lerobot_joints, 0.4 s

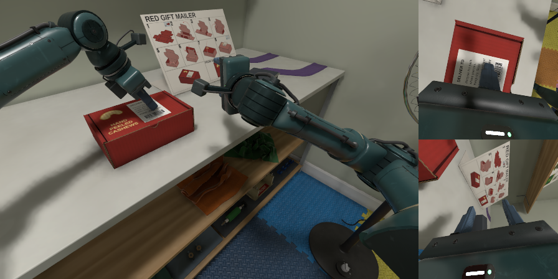R joints 55 48 -45 130 6 -80 -32, 548 -218 165, 99 -7 -12, 12 4 99, 60. L joints 94 10 -75 62 92 -78 -17, 593 -42 93, 21 -44 -88, -93 -37 -3, 0. Torso joints 173. Base. Head -20 38. Camera 110 -30 333, 74 -27 -62, -34 -94 0
{"right_j1.pos": 55.2, "right_j2.pos": 48.2, "right_j3.pos": -45.2, "right_j4.pos": 130.0, "right_j5.pos": 5.7, "right_j6.pos": -80.0, "right_j7.pos": -32.2, "right_grip.pos": 55, "left_j1.pos": 93.8, "left_j2.pos": 10.0, "left_j3.pos": -74.5, "left_j4.pos": 62.2, "left_j5.pos": 92.0, "left_j6.pos": -77.9, "left_j7.pos": -16.6, "left_grip.pos": 0, "t1.pos": 172.9, "forward.pos": 0.0, "left.pos": 0.0, "turn_left.pos": 0.0, "pan.pos": -20.1, "tilt.pos": 38.1}

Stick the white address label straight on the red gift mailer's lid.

{"right_j1.pos": 55.1, "right_j2.pos": 48.3, "right_j3.pos": -45.2, "right_j4.pos": 129.9, "right_j5.pos": 5.7, "right_j6.pos": -79.9, "right_j7.pos": -32.2, "right_grip.pos": 55, "left_j1.pos": 94.3, "left_j2.pos": 11.3, "left_j3.pos": -75.9, "left_j4.pos": 68.5, "left_j5.pos": 92.5, "left_j6.pos": -77.6, "left_j7.pos": -11.3, "left_grip.pos": 0, "t1.pos": 173.2, "forward.pos": 0.1, "left.pos": 0.0, "turn_left.pos": 0.0, "pan.pos": -20.1, "tilt.pos": 38.1}
